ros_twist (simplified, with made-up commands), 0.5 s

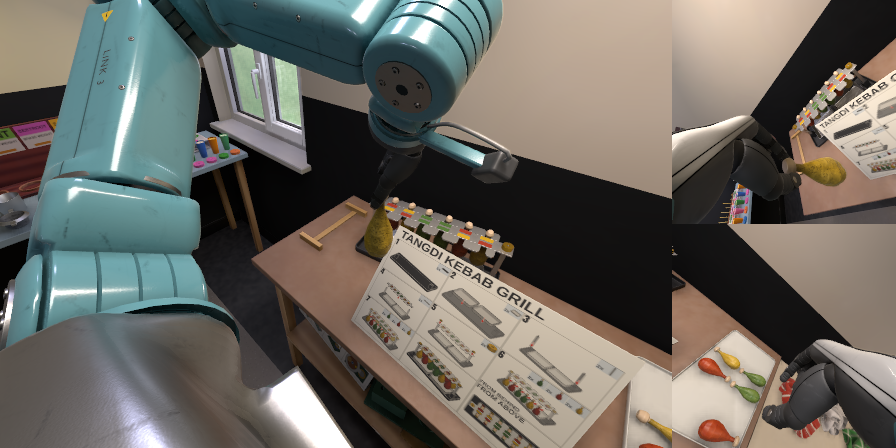R 492 -370 333, 0 0 -100, 100 1 0, 26, tips 15 18 125, 15 75 125, 7 44 74. L 354 276 425, -12 27 -95, -89 -45 -2, 8, tips 16 -30 124, 16 -61 125, 7 -45 63. Base. Head 50 40. Camera 97 66 638, 49 59 -64, 77 -64 0

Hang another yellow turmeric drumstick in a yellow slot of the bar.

right_twist: {linear: {x: 0.000, y: 0.000, z: 0.000}, angular: {x: 0.00, y: 0.00, z: 0.00}}
right_gripper: {position: 0.026}
right_thumb: {thumb_x: 0.000, thumb_y: 0.000, thumb_z: 0.000}
right_index: {index_x: 0.000, index_y: 0.000, index_z: 0.000}
right_middle: {middle_x: 0.000, middle_y: 0.000, middle_z: 0.000}
left_twist: {linear: {x: 0.137, y: 0.149, z: -0.100}, angular: {x: 0.01, y: -0.01, z: -0.02}}
left_gripper: {position: 0.000}
left_thumb: {thumb_x: 0.000, thumb_y: 0.000, thumb_z: 0.000}
left_index: {index_x: 0.000, index_y: 0.000, index_z: 0.000}
left_middle: {middle_x: 0.000, middle_y: 0.000, middle_z: 0.000}
cmd_vel: {linear: {x: 0.000, y: 0.000}, angular: {z: 0.000}}
head: {pan: 0.00, tilt: 0.00}
